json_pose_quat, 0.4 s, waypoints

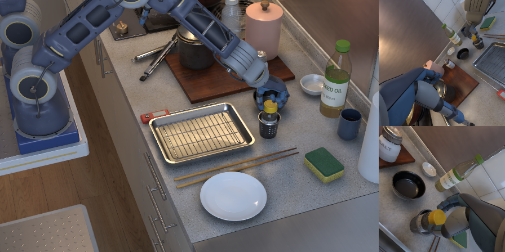R 800 -296 108, 0 0 -100, 100 0 0, 36, tips 13 15 104, 20 63 105, 5 63 106, -8 34 56. L 567 -43 286, 0 0 -100, -100 0 0, 81, tips 13 10 103, 18 -89 104, 3 -89 105, -11 -90 102. Camera 157 -1512 1192, 24 72 -65, 95 -33 -1
{"right": {"position": [0.800, -0.296, 0.108], "rotation": [0.001, -0.707, -0.707, 0.001], "gripper": 0.036, "thumb": [0.013, 0.015, 0.104], "index": [0.020, 0.063, 0.105], "middle": [0.005, 0.063, 0.106], "ring": [-0.008, 0.034, 0.056]}, "left": {"position": [0.567, -0.043, 0.286], "rotation": [0.001, 0.707, -0.707, -0.001], "gripper": 0.081, "thumb": [0.013, 0.010, 0.103], "index": [0.018, -0.089, 0.104], "middle": [0.003, -0.089, 0.105], "ring": [-0.011, -0.090, 0.102]}}

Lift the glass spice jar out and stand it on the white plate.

{"right": {"position": [0.801, -0.296, 0.108], "gripper": 0.032, "thumb": [0.013, 0.017, 0.104], "index": [0.020, 0.059, 0.105], "middle": [0.005, 0.061, 0.105], "ring": [-0.009, 0.034, 0.055]}}
